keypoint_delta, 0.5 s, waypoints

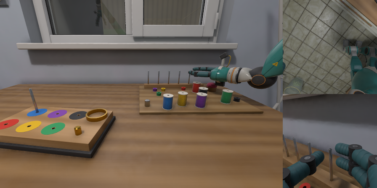R 246 102 584, -60 6 80, 80 -1 60, 16, tips 0 -17 145, 12 16 147, -12 16 147. L -467 -288 -78, 0 100 0, 83 0 56, 126, tips 0 75 145, 12 -74 147, -12 -74 147. Base. Head -34 20. Camera 192, 0 34 94, 100 0 0

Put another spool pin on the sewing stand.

R492510511503499504496499498t500501500i500500500m500500500 L501499500499501500499501500 B500500500 E500500
